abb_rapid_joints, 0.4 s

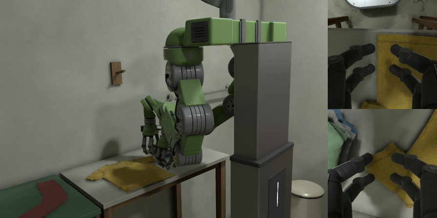R joints -21 11 31 71 120 147 31, 517 -30 53, 0 0 -100, -36 93 0, 26, tips 19 -21 146, 18 21 146, -18 20 146, -18 -21 146. L joints -33 -36 57 93 63 -152 0, 325 42 48, 0 0 -100, 11 99 0, 22, tips 18 19 146, 18 -19 146, -18 -20 146, -18 19 146. Torso joints 702. Base. Camera -606 999 579, 69 -70 -20, -72 -70 -4
T_ROB_R: MoveAbsJ [-21.1,10.7,31.0,71.0,120.3,147.3,30.6], vmax, fine, tool0;
T_ROB_R: g_MoveTo 26.4;
T_ROB_R: Set_thumb [18.7,-21.1,146.0];
T_ROB_R: Set_index [18.4,21.2,145.9];
T_ROB_R: Set_middle [-18.4,20.1,146.2];
T_ROB_R: Set_ring [-18.4,-20.9,145.9];
T_ROB_L: MoveAbsJ [-32.7,-36.1,57.2,93.1,62.9,-151.5,-0.4], vmax, fine, tool0;
T_ROB_L: g_MoveTo 22.2;
T_ROB_L: Set_thumb [18.3,19.2,145.8];
T_ROB_L: Set_index [18.4,-19.0,145.9];
T_ROB_L: Set_middle [-18.4,-19.5,145.6];
T_ROB_L: Set_ring [-18.4,19.5,145.7];
Set_torso [701.6];
Set_base [0.0,0.0,0.0];

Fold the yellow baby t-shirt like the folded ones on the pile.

T_ROB_R: MoveAbsJ [-20.1,13.8,24.6,70.3,126.4,139.4,35.7], vmax, fine, tool0;
T_ROB_R: g_MoveTo 25.8;
T_ROB_R: Set_thumb [18.7,-20.9,146.3];
T_ROB_R: Set_index [18.4,20.6,146.3];
T_ROB_R: Set_middle [-18.4,21.5,146.4];
T_ROB_R: Set_ring [-18.4,-20.7,146.3];
T_ROB_L: MoveAbsJ [-33.5,-34.8,53.6,92.3,57.0,-144.2,-5.5], vmax, fine, tool0;
T_ROB_L: g_MoveTo 26.5;
T_ROB_L: Set_thumb [18.3,20.9,146.8];
T_ROB_L: Set_index [18.4,-21.6,146.7];
T_ROB_L: Set_middle [-18.4,-21.5,146.8];
T_ROB_L: Set_ring [-18.4,21.9,146.5];
Set_torso [700.3];
